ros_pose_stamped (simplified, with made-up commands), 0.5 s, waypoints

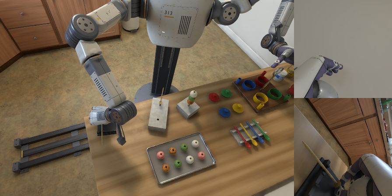R 540 -299 26, -48 -11 -87, 24 -97 0, 0, tips 15 37 125, 16 57 126, 7 44 72, -10 40 64, -21 39 58. L 371 443 295, 87 -48 -6, -46 -78 -42, 96, tips 15 12 123, 21 -106 124, 4 -106 125, -13 -107 122, -28 -104 102. Base. Camera 921 -95 755, -59 -1 -81, -9 99 5
right_pose: {position: {x: 0.5404, y: -0.2988, z: 0.0260}, orientation: {x: 0.960, y: 0.116, z: -0.252, w: 0.029}}
right_gripper: {position: 0.0000}
right_thumb: {thumb_x: 0.0150, thumb_y: 0.0374, thumb_z: 0.1247}
right_index: {index_x: 0.0158, index_y: 0.0574, index_z: 0.1256}
right_middle: {middle_x: 0.0066, middle_y: 0.0438, middle_z: 0.0722}
right_ring: {ring_x: -0.0097, ring_y: 0.0402, ring_z: 0.0644}
right_little: {little_x: -0.0214, little_y: 0.0392, little_z: 0.0582}
left_pose: {position: {x: 0.3714, y: 0.4426, z: 0.2947}, orientation: {x: 0.649, y: -0.332, z: 0.684, w: 0.023}}
left_gripper: {position: 0.0960}
left_thumb: {thumb_x: 0.0150, thumb_y: 0.0120, thumb_z: 0.1231}
left_index: {index_x: 0.0211, index_y: -0.1056, index_z: 0.1242}
left_middle: {middle_x: 0.0040, middle_y: -0.1062, middle_z: 0.1253}
left_ring: {ring_x: -0.0126, ring_y: -0.1069, ring_z: 0.1215}
left_little: {little_x: -0.0281, little_y: -0.1044, little_z: 0.1022}
base: {forward: 0.0000, left: 0.0000, turn_left: 0.000}

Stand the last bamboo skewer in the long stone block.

right_pose: {position: {x: 0.5406, y: -0.2993, z: 0.0460}, orientation: {x: 0.963, y: 0.160, z: -0.216, w: -0.002}}
right_thumb: {thumb_x: 0.0153, thumb_y: 0.0411, thumb_z: 0.1247}
right_index: {index_x: 0.0162, index_y: 0.0550, index_z: 0.1249}
right_middle: {middle_x: 0.0065, middle_y: 0.0437, middle_z: 0.0714}
right_ring: {ring_x: -0.0097, ring_y: 0.0402, ring_z: 0.0632}
right_little: {little_x: -0.0214, little_y: 0.0392, little_z: 0.0567}
left_pose: {position: {x: 0.3713, y: 0.4427, z: 0.2947}, orientation: {x: 0.649, y: -0.332, z: 0.684, w: 0.023}}
